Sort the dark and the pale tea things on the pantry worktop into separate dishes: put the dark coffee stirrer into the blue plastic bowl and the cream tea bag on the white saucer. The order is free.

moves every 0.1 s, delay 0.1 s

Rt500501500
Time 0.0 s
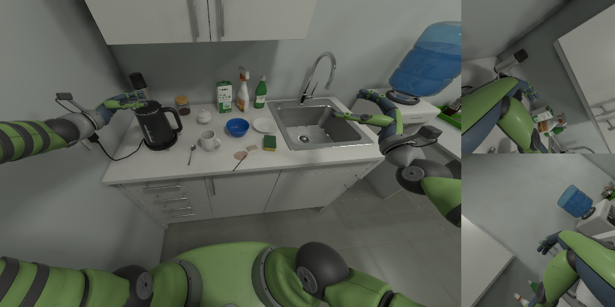C548 R591563356441501581580484558118t515472641i523610644m506610644e608555204 L419572382587504550550480415118t515527641i523390644m506390644e402526249

R497505504499498498500t500506502i500494500m500494500
R492513510498494495500t500511502i500488500m500488500
R486523518496490492500t500511504i500488500m500488500
R481531524494487489500t500512501i500488500m500488500
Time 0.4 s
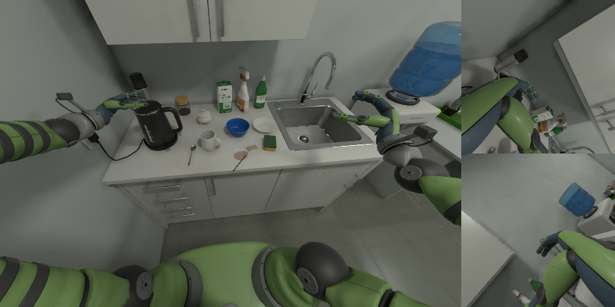C548 R589566359437505578576482563102t515482644i523599644m506600644e613556207 L419572382587504550549480415118t515527641i523390644m506390644e402526249

R479536527493485487500t500509499i500488500m500488500 L500499499
R477538529493484486500t500505498i500488500m500488500
R477539530493483486500t500505500i500488500m500488500
R476540531492483486500t500506501i500495500m500494500
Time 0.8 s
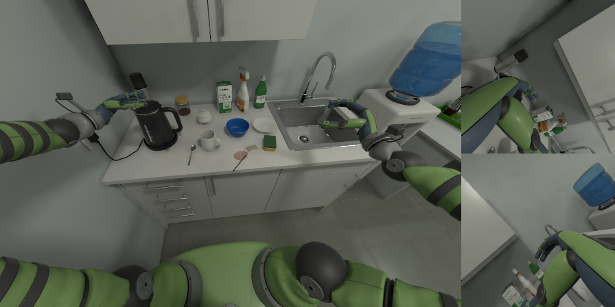C548 R581579368426520564561478576080t515490646i523584644m506585644e627560221 L419572381587504550550480415118t515527641i523390644m506390644e402526249

R475540531492483486500i500495500m500495500
R475540530492484486500t500507499i500496500m500496500
R475539530493484486500t500506501i500497500
R475539530493484486500
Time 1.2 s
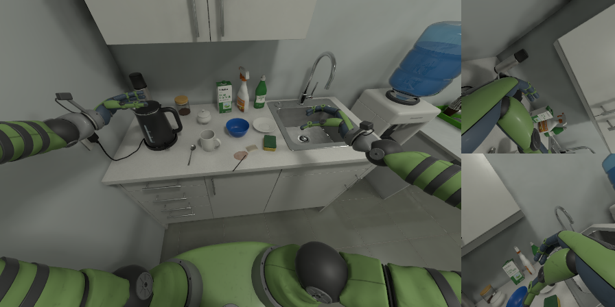C549 R573594377420537547541477588066t515498645i523578644m506579644e638567239 L419572381587504550550480415118t515527641i523390644m506390644e402526249

R474539531493484486500t500504501
R474539531493483485500t500501500i500498500m500499500
R473539531493483485500t500506501i500494499m500497499
R473539530493483485500t499500500i500499500m500500499e510529567
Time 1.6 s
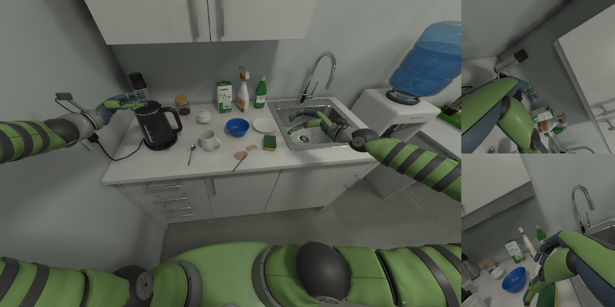C549 R564608386420553528519479596060t515502646i523576644m506577644e646576261 L419572381587504550550480415118t515527641i523390644m506390644e402526249

R473539530493484486500t500506501i500498500m500499500e503527568
R472539530493484486500t500499500i500504501m500502501e498526568
R473538530493484486500i500503500
R473537528493485486500t500498499
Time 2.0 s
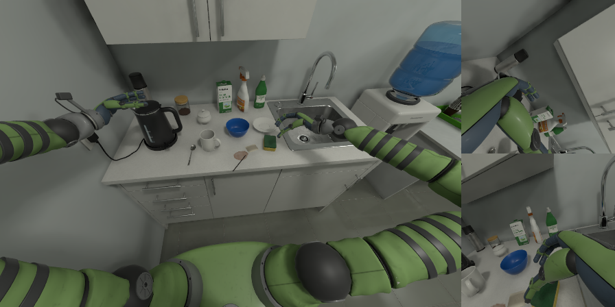C549 R556622395426567508498486599059t515504646i523578644m506578644e646586283 L419572381587504550550480416118t515527641i523390644m506390644e402526248

R476533525494486488500
R479528521495488489500
R485520515497492492500
hold
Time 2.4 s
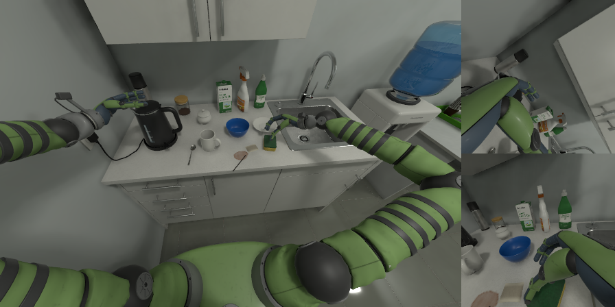C549 R549632402435576493482494598060t515504645i523578644m506578644e642591300 L419572381587504550550480415118t515527641i523390644m506390644e402526248

hold
R500500499500500500500
hold
hold
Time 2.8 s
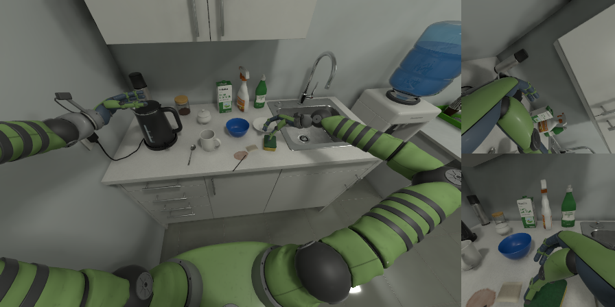C549 R549634403436576492481495598060t515504645i523578644m506578644e641591302 L419572381587504550550480415118t515527641i523390644m506390644e402526248

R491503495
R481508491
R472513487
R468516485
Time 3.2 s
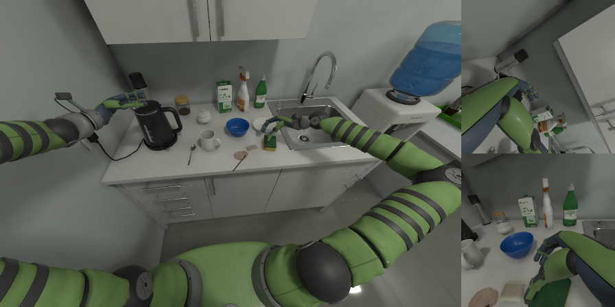C549 R544636401436576492481495598060t515504645i523578644m506578644e640589302 L419572381587504550549480415118t515527641i523390644m506390644e402526248

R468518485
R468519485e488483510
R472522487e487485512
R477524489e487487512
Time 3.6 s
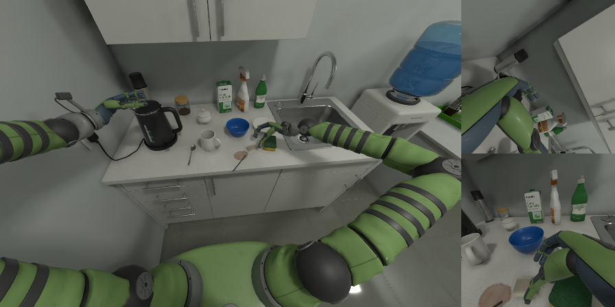C549 R534643397436576492481495598060t515504645i523578644m506578644e636583305 L419572381587504550549480415118t515527641i523390644m506390644e402526248

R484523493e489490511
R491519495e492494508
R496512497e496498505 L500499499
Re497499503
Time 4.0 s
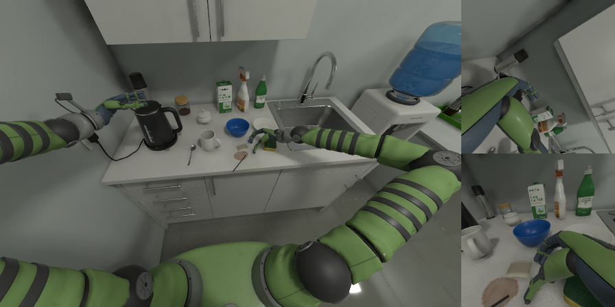C549 R530650395436576492481494598060t515504645i523578644m506578644e633581308 L419572381587504550549480415118t515527641i523390644m506390644e402526248

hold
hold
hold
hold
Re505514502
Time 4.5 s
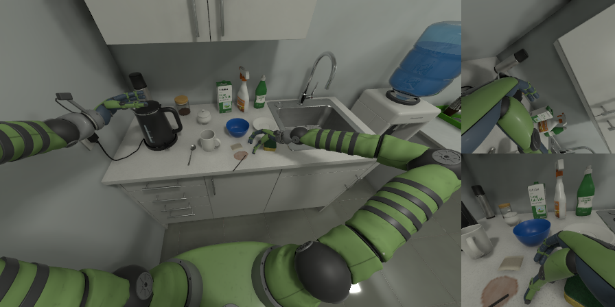C549 R530650395436576493481494598060t515504645i523578644m506578643e633580308 L419572381587504550549480415118t515527641i523390644m506390644e402526248

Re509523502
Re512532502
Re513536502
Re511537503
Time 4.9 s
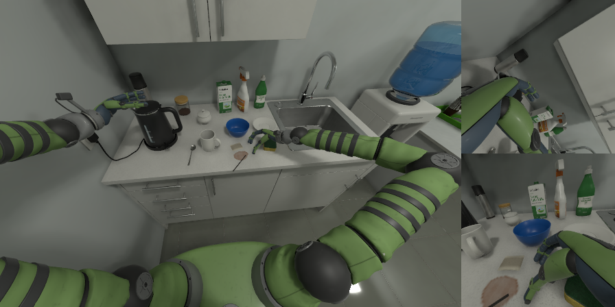C549 R530650395436576492481494598060t515504645i523578644m506578643e636587308 L419572381587504550549480415118t515527641i523390644m506390644e402526248

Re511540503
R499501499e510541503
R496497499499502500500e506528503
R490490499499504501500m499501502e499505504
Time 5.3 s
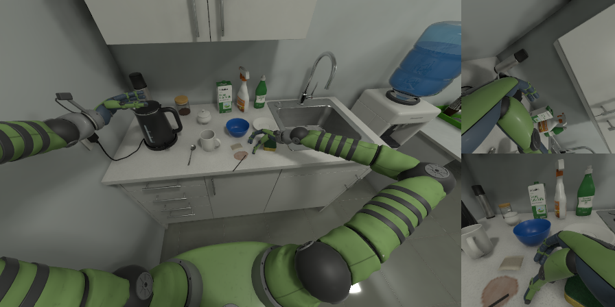C549 R530650395436576492481494598060t515504645i523578644m506578643e640599309 L419573381587504550549480415118t515527641i523390644m506390644e402526249

R484488498499509502500e495492505
R480490499500514504500e494493507
R478495498500518505500m500499499e495507510
R477498499500520506500
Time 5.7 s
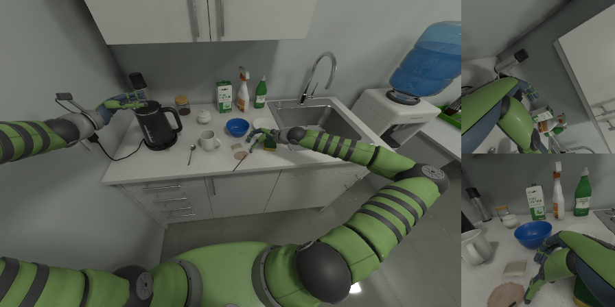C549 R525647395434575499492495600060t515504645i523578644m505579645e638598310 L419573381587504550549480415118t515527641i523390644m506390644e402526248

R475500500500521506500e494534520
R474503501501521507500e489538525
R475505502501518506500
R478508502501513504500
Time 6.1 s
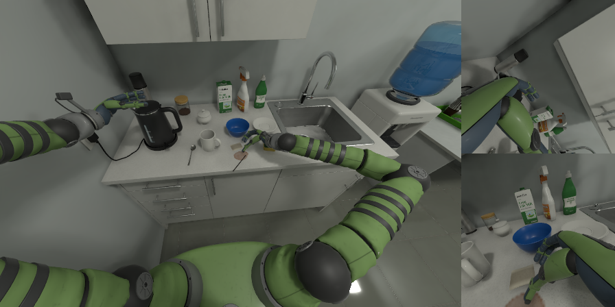C549 R516648396430570514515495599060t515504645i523578644m506578644e636609317 L419572381587504550549480415118t515527641i523390644m506390644e402526248

R484507502
hold
hold
R500501499m501501500
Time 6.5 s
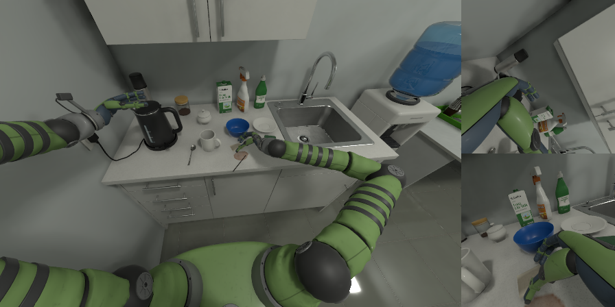C549 R512650397430568521524495597059t515504645i523578644m506578644e633614322 L419573381587504550549480415118t515527641i523390644m506390644e402526248

R500501499
hold
R500499499500501500500t500497500i500502500m500504501
R500495497500503501500t500491499i500508500m499511501
R499490496501506502500t500491498i500508500m499513500
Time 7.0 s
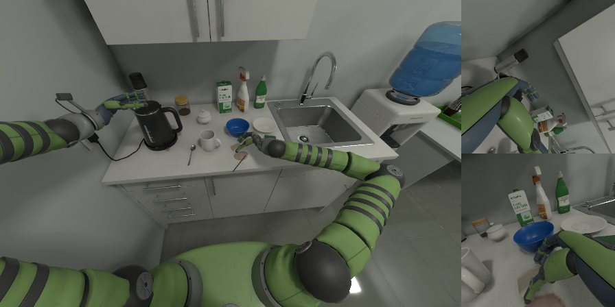C549 R512650397430568521524495597063t515502645i523580644m507579644e633614322 L419573381587504550549480415118t515527641i523390644m506390644e402526248

R498487494501511503500
R495488494502516504500t500498499m500501500e489504513
R494492495502520504500m500497500e484499519
R492495497502521504500e477491524
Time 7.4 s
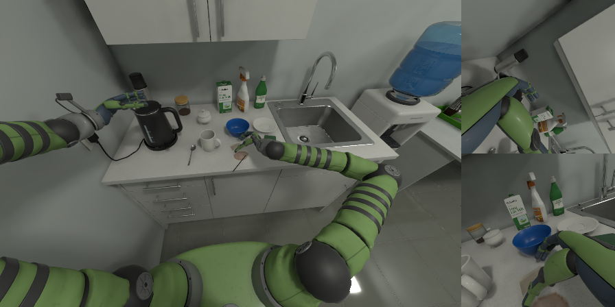C549 R511646396431566531537495593078t515495644i523587644m506590644e630615325 L419572381587504550549480415118t515527641i523390644m506390644e402526248

R492498498503521504500e475494526
R492501499503519504500e473503526
R494506499502515503500e477519522
R497509498501510502500e485529514
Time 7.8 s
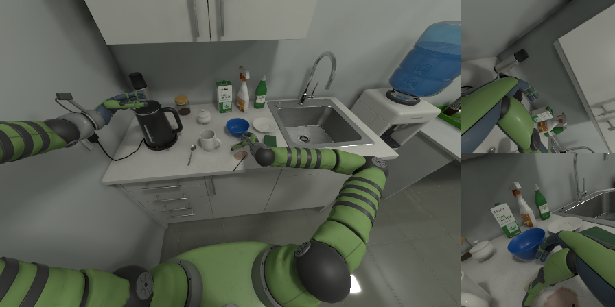C549 R509646397437561548557494582077t515495644i523587644m506587644e622615333 L419572381587504550549480415118t515527641i523390644m506390644e402526248

R499511498e492528507
R500511498e497519502
R500507499
hold
